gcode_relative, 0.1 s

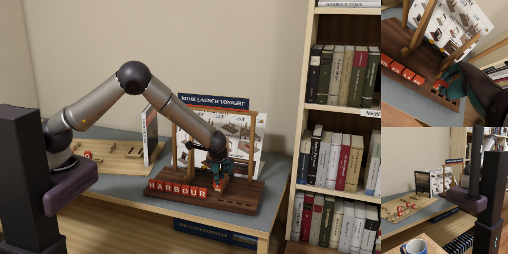R 392 -455 115, 0 0 -100, 100 6 0, 11, tips 15 35 124, 24 60 125, 6 61 125, -10 43 56, -22 41 51. Base. Camera -788 -826 802, 86 35 -36, 38 -93 -1

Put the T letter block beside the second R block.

G91 G1 X0.3 Y-0.1 Z-8.6 A0.0 B0.0 C0.0 S0.0
